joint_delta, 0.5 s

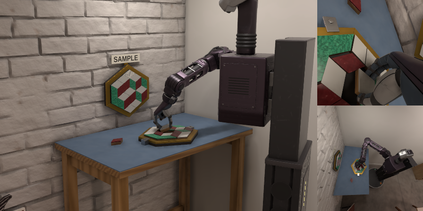R joints 100 56 -119 122 57 -67 64, 441 -203 49, -22 -20 -95, 96 13 -25, 32, tips 12 16 105, 20 61 105, 5 61 105, -9 35 50, -18 34 45. Torso joints 649. Base. Camera -275 1256 494, 45 -87 -21, -89 -46 0

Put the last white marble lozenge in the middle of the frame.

R505501507506512495499485t501506499i500498500m500497499r500500500l500500500 B500500500
